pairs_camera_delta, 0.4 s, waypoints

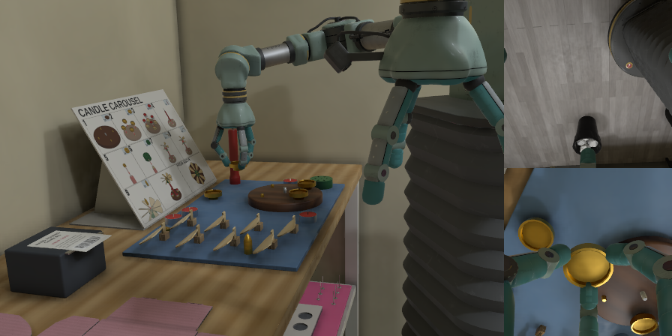R -36 -16 1363, 4 97 23, 98 1 -20, 37, tips 0 -26 145, 22 13 146, -24 15 146. L 173 5 537, 4 97 23, -15 -22 96, 142, tips 0 82 147, 71 -41 147, -71 -41 147. Base. Camera 389, -4 -97 -23

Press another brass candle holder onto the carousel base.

R: position x=+80 y=-6 z=-11 rotation rx=-0.3 ry=+0.1 rz=-0.2 grip=-15 thumb thumb_x=+0 thumb_y=+30 thumb_z=-17 index index_x=-38 index_y=-22 index_z=-29 middle middle_x=+39 middle_y=-24 middle_z=-28 | L: position x=+1 y=+0 z=+0 | base forward=+0 left=+0 turn_left=+0.0
